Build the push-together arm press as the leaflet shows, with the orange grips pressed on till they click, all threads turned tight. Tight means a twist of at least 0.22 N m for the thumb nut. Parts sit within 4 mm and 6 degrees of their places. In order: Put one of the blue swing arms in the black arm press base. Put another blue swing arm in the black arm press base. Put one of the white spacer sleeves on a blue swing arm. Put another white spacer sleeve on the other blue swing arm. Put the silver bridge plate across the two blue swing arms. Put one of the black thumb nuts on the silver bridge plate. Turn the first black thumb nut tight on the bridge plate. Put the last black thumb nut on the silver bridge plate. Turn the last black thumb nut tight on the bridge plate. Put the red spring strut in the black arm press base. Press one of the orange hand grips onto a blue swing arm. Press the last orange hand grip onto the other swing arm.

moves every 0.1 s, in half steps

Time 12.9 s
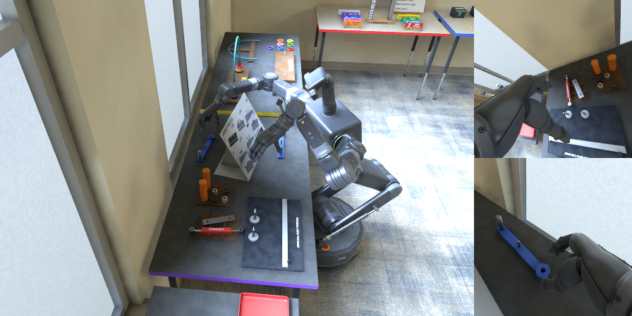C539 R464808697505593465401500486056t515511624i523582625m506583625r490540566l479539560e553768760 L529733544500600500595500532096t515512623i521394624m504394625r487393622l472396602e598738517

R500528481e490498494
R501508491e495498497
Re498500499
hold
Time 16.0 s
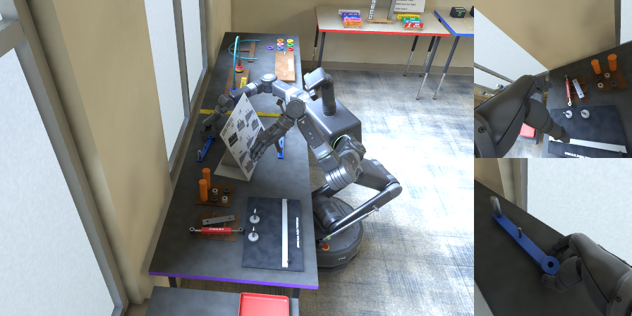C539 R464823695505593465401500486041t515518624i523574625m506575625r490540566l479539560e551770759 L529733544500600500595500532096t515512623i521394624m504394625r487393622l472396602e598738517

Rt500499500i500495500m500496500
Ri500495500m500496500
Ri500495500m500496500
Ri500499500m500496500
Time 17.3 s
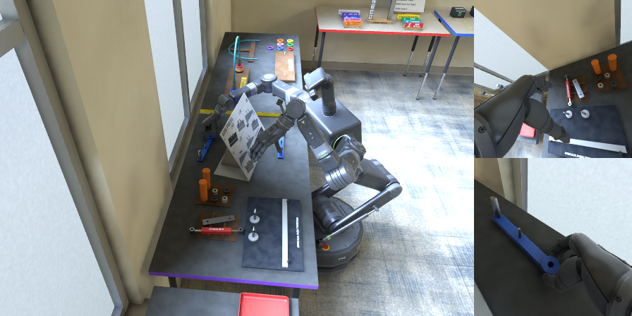C539 R464823696505593465401500486032t515520624i524568625m506568625r490540562l479539556e552770760 L529733544500600500595500532096t515512623i521394624m504394625r487393622l472396602e598738517

R502492562500482500500r500500497l500500498
R503494576500480500500 L504498500
R502496585500476500500r500501497l500501498
R501496587500474500500
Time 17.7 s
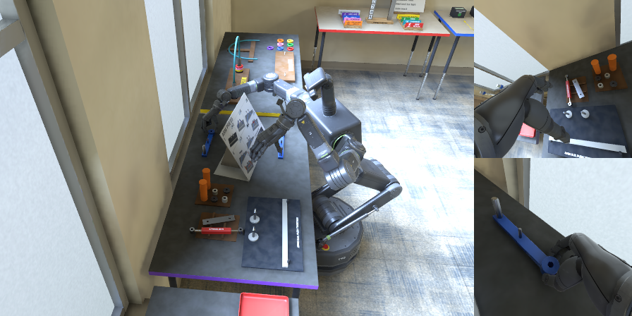C539 R464822708509593465403500474032t515520624i523567626m505567625r491540559l479539553e555770762 L529733544500600500595500532096t515512623i521394624m504394625r487393622l472396602e598738517

R501496587500474500500
R501494587500474500500r499501499l500501499
R502494585502474501500
R502496585502474501500
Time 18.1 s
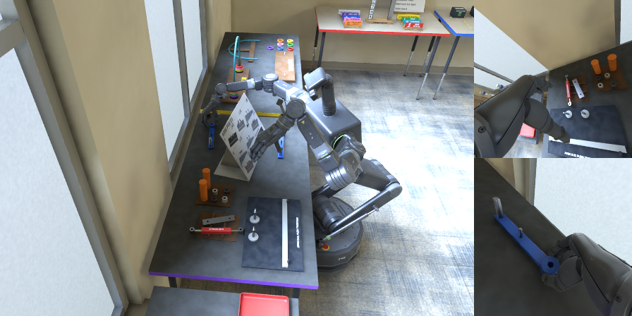C539 R464822727516593467410500456032t516520624i523567626m505567625r490541557l479541552e554771761 L529733544500600500595500532096t515512623i521394624m504394625r487393622l472396602e598738517

R502496583502474501500t500524494r500501499l500501499
R501498575500476500500
R501498564500480500500
R502500550502486501500
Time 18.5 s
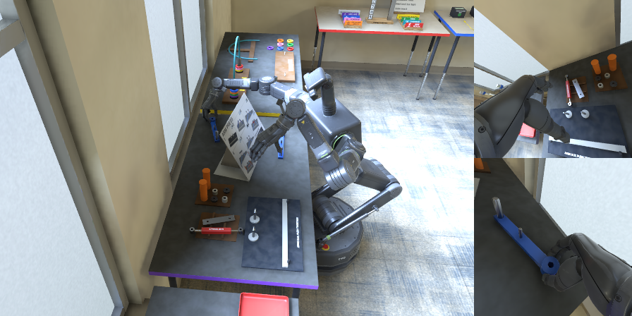C539 R464822742521593470418500443032t515520624i523567626m505567625r490542556l478542551e547773756 L529733544500600500595500532096t515512623i521394624m504394625r487393622l472396602e598738517

R504498528503492499500 L504498498502500501500
R503496511503496499500
L503498499
hold
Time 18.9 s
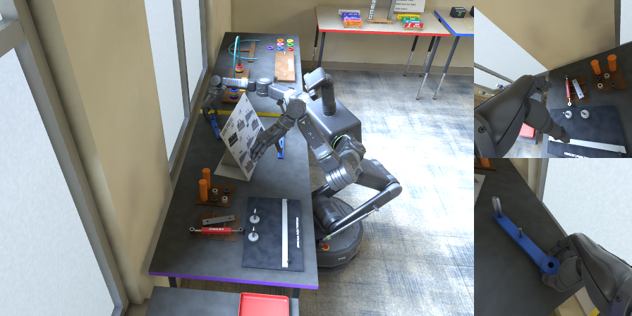C539 R464823746522593472420500440032t515520624i523567626m505567625r490542556l478542551e544774753 L529733544500600500595500532096t515512623i521394624m504394625r487393622l472396602e599738516

hold
hold
hold
R503498495
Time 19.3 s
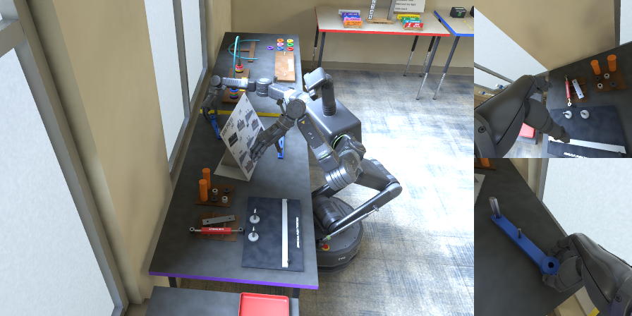C539 R464823746522593472420500440032t514520624i523567626m505567625r490542556l478542551e544774753 L529733544500600500595500532096t515512623i521394624m504394625r487393622l472396602e599738517

hold
R504498498
hold
hold
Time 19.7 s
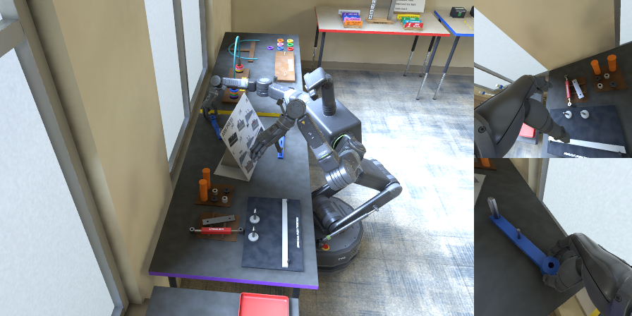C539 R464823746522593472420500440032t514520624i523566625m505567625r490542556l478542551e544774754 L529733544500600500595500532096t515512623i521394624m504394625r487393622l472396602e599738517

R503498499500500500500t501512498i499494498m500494498
Rt501500500i499500500m500499500
Rt500499500i500501500m500501500
Rt500499500i500502500m500502500
Rt500499500i500502500m500502500
R501494498t500498500i500503500m500503500
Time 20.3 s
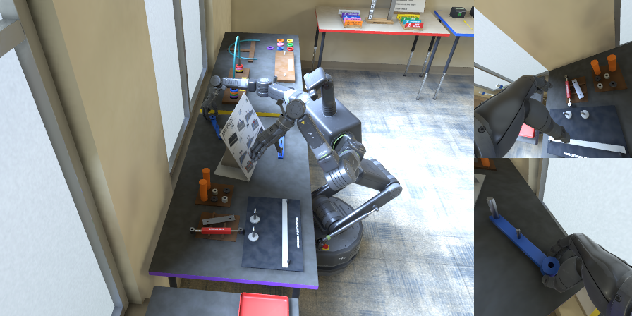C539 R464823746522593472420500440038t514517624i523569625m505570625r490542556l478542551e544774753 L529733544500600500595500532096t515512623i521394624m504394625r487393622l472396602e598738517

R501480498t501493500i500511500m500509500r500499504l500499503
R503460499t501495500m501509500
R504442498501500503500t501499500m501507500r500497504l501498506e506476506
R504430498502500504500r500499505e508470507
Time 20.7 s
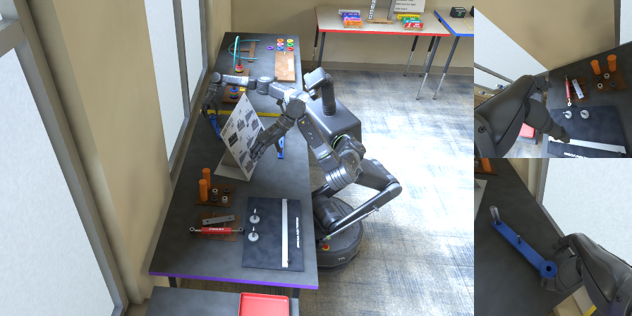C539 R464815746521594472420500440052t515513624i523579626m506579625r490540561l479540556e545772754 L529733544500600500595500532096t515512623i521394624m504394625r487393622l472396602e599738517

R504410498508500507500l500500503
R505394496514500511500r500501503l500500502
R505382496518500513500r500500502l500500502
R506376494521500515500r500500502
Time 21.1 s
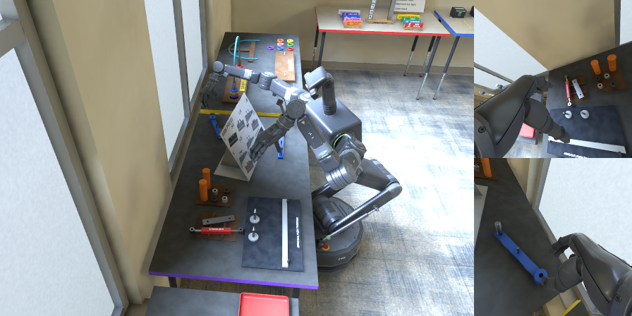C539 R464796746514597481420500440051t515513624i523580625m506580625r490540565l479539559e548765757 L529733544500600500595500532096t515512623i521394624m504394625r487393622l472396602e599738516

R505376496521500515500i501500500
R505378496521500515500
R505386496520500514500
R506402494516500512500
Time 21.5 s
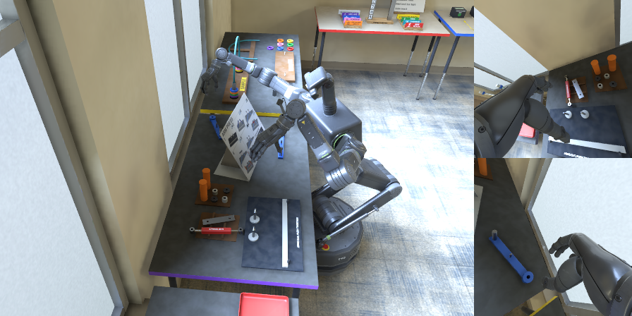C539 R464774746504600494420500440051t515514624i524580626m506580625r490540566l479540559e548759757 L529733544500600500595500532096t515512623i521394624m504394625r487393622l472396602e599738516

R505434496513500510500
R502466497509500508500
R501488498e501492503
Re503494502
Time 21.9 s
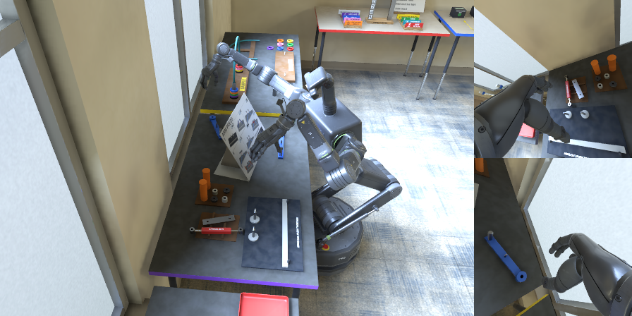C539 R464767746500600500420500440051t515514624i524580626m506580625r490540566l479540559e548757756 L529733544500600500595500532096t515512623i521394624m504394625r487393622l472396602e599738517

hold
hold
R504496498
R505490499502500501500 L505490499
R507472500e490494489 L509474501499500502500e481498508
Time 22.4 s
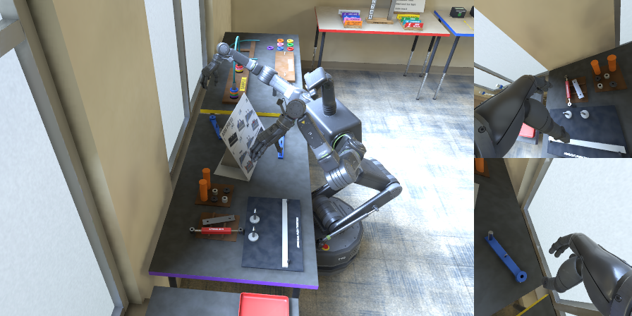C539 R464767746500600500420500440051t515514624i524580626m506580625r490540566l479540559e549756757 L529733544500600500595500532096t515512623i521394624m504394625r487393622l472396602e599738517

R507450500501500503500e484484483 L511452502e471490517
R505440499e479472476 L509440501e472480523
R504442500e480464471 L504444498e482468522
R501450498e481462470 L499452497e493462519
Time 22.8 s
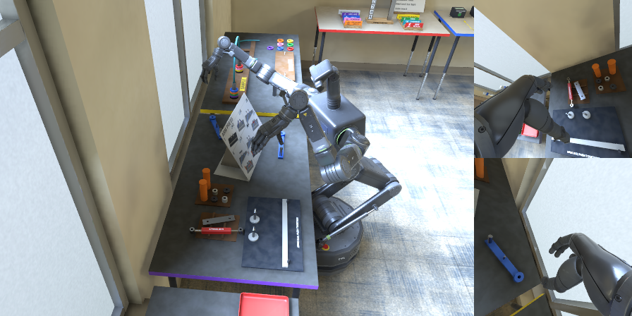C539 R465757746499600500420499440051t515514624i524580626m506580625r490540566l479540559e546752753 L531722545499600500595501532096t515512623i521394624m504394625r487393622l472396602e594734520

R498464496501500498500e486464473 L496466495e503466511
R496484495e486482477 L493486496501500498500e503480507
R498496496501500498500e487496483 L496498495e501494503
hold
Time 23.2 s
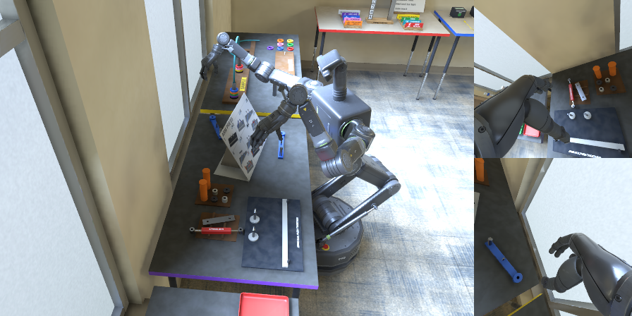C539 R464753746500600500420500440051t515514624i524580626m506580625r490540566l479540559e543748749 L529719544500600500595500532096t515512623i521394624m504394625r487393622l472396602e595729522

hold
R504492500
hold
R505500499t500504500i500496500m500496500
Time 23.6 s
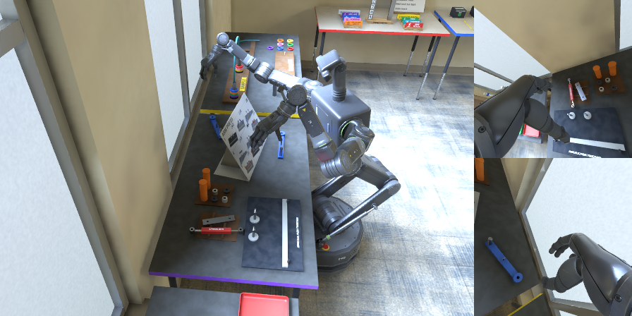C539 R464753746500600500420500440051t515514624i524580626m506580625r490540566l479540559e543748749 L529718544500600500595500532096t515512623i521394624m504394625r487393622l472396602e594729522

R506516490500504500500i499498500m500498500 L503498499
R507538481500508500500t500501500i500499500m500499500
R510564468500512500500t500501500i500499500m500499500
R514584462500516500500t501510499i500494499m500495499r500500499l500500499
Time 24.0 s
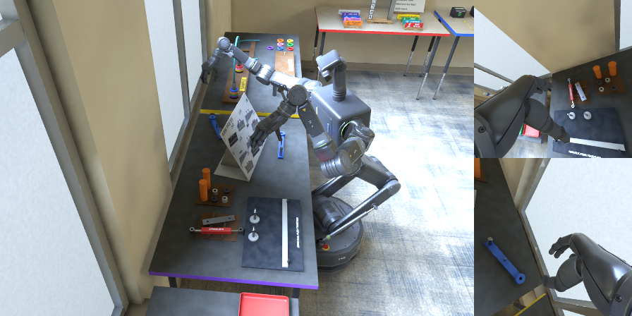C539 R465760743500600500417500444046t515516625i524577626m506577625r490540566l479540559e547754752 L529719544500600500595500532096t515512623i521394624m504394625r487393622l472396602e594729522

R518596455500518500500t500502500i500498500m500498500r500501500l500499500
R517600452499520502500r500500501
R517602452499520502500r500500501
R517604452498520499500
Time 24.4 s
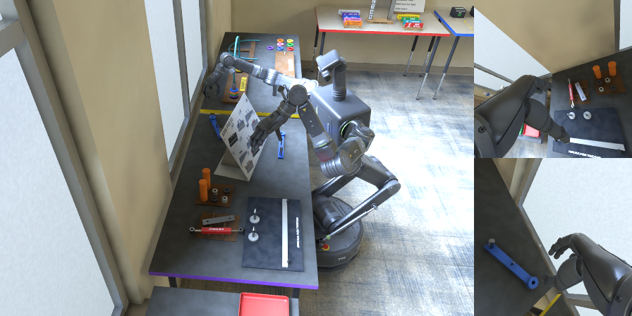C539 R468779734499600501411500455041t515519624i524575625m506575625r490540566l478539559e558762760 L529718544500600500595500532096t515512623i521394624m504394625r487393622l472396602e594729522

R517604452498520499500e539508524
R515602453500520500500e527504517
R515600455500520500500e520508510
R514592462500516500500e512518503
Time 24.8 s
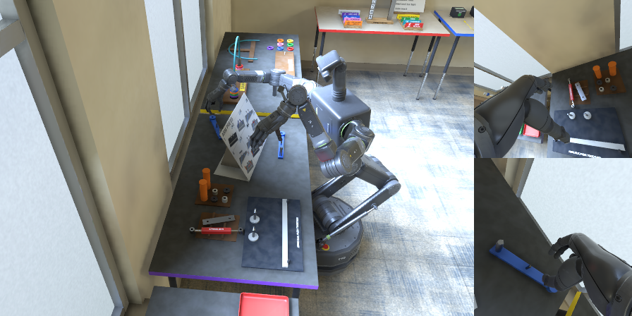C539 R470800725500600500406500467042t515518625i524575626m506575625r490540566l478539559e564764764 L529718544500600500595500532096t515512623i521394624m504394625r487393622l472396602e594729522

R511572474499512502500
R507550485
R503524495
hold
